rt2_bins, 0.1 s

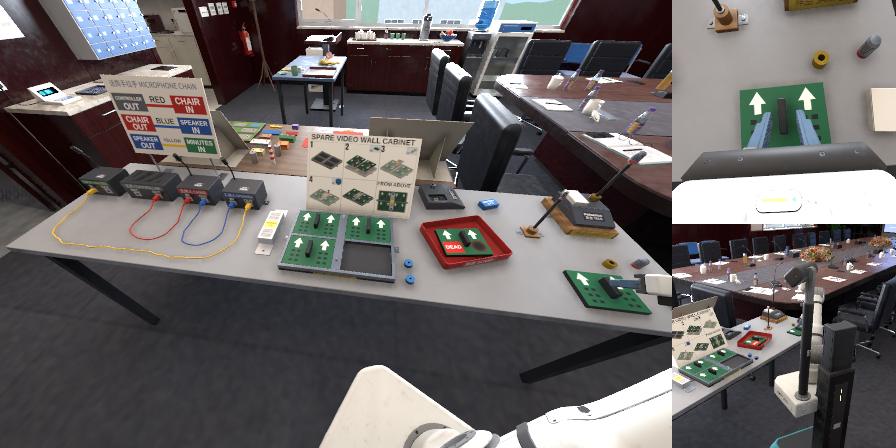R 704 -293 865, 50 23 -83, 43 -90 0, 34. Base. Camera -10 195 1428, 58 39 -71, 56 -83 0

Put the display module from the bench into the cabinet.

0 129 129 126 128 128 129 175 128 128 128
